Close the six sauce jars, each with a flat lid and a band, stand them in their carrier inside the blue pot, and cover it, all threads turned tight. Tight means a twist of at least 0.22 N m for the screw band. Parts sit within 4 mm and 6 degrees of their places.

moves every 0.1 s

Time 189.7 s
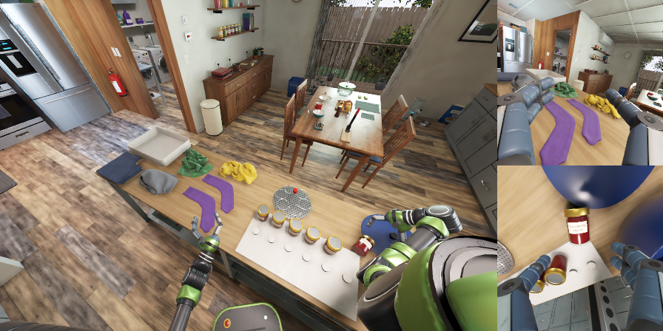C546 R654695328486599490558500418090t500446646i512553647m488553647e597647273 L451682340474483595596489525076t500547645i512454647m488453647e440657204

B499492514
hold
hold
hold
hold
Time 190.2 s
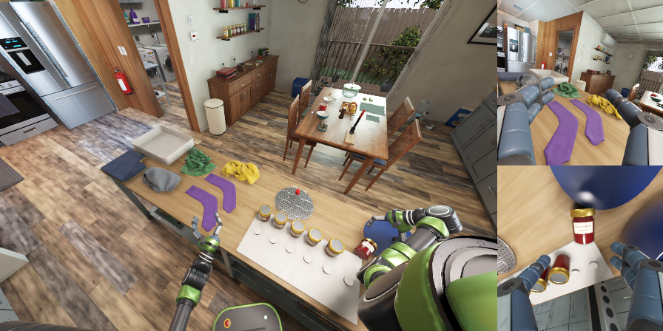C546 R655694328486599491558500418090t500446646i512553647m488553647e599647274 L452682340474484595596489525076t500547645i512454647m488453647e444657204

hold
hold
hold
hold
hold
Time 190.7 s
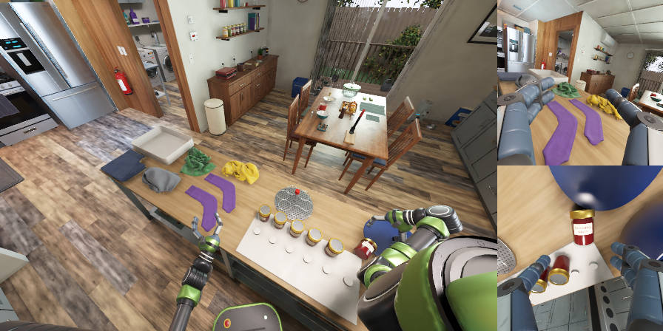C546 R655694328486599491558500418090t500446646i512553647m488553646e599646274 L451682339474483595596489525076t500547645i512454647m488453647e442657204

hold
hold
hold
R502506495
R505515492
R505529491
